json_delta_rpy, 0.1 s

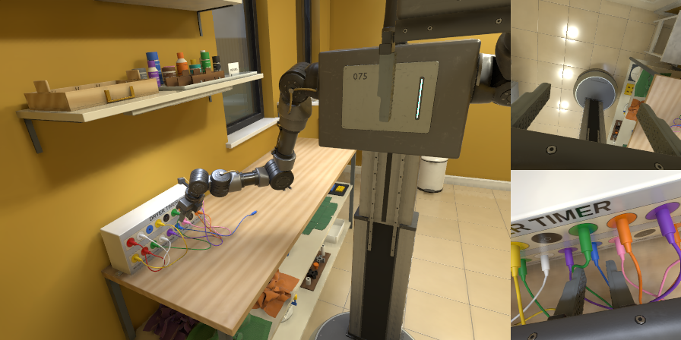R 234 -713 115, 2 -53 -85, -100 -4 0, 27. L 575 127 641, 0 0 -100, 0 -100 0, 110. Base. Camera 942 118 717, -78 -51 -38, -52 85 -8

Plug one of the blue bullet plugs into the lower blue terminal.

{"right": {"position": {"x": -4.5, "y": 14.8, "z": 19.9}, "rotation": {"roll": 0.2, "pitch": -0.1, "yaw": -0.7}}}
